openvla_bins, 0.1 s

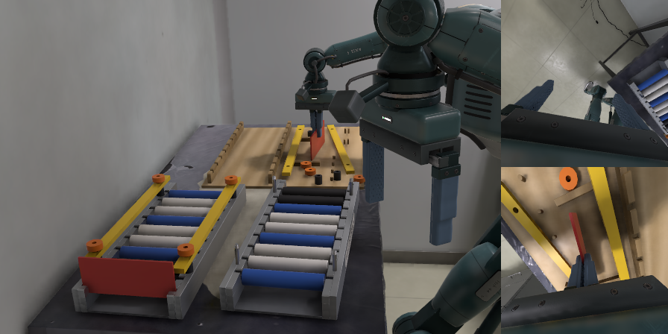R 191 -98 1737, 6 94 35, -95 -5 32, 2. L 167 47 655, 7 94 35, -37 -30 88, 110. Base. Camera 590, -6 -94 -35

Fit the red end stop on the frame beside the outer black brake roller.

127 119 120 128 133 130 1 128 128 128 128 128 128 255 128 128 128
